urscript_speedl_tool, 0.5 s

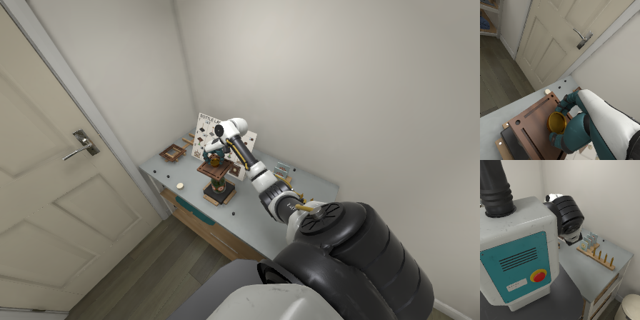R -119 587 553, 0 100 0, -98 0 17, 38, tips 14 20 124, 24 73 125, 7 73 125, -9 41 57, -21 41 51. Base. Head -41 46. Camera 1559, 0 72 69, 100 0 0

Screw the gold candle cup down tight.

speedl(in_tool([0.001, -0.001, 0.000, 0.00, -0.01, 1.45]), a=5)
rq_move(194)
set_thumb([0.004, -0.001, -0.001])
set_index([0.000, 0.000, 0.000])
set_middle([0.000, 0.000, 0.000])
set_ring([-0.001, 0.005, -0.003])
set_little([0.000, 0.000, 0.000])
set_base([0.000, 0.000, 0.000])
set_head([0.00, 0.00])
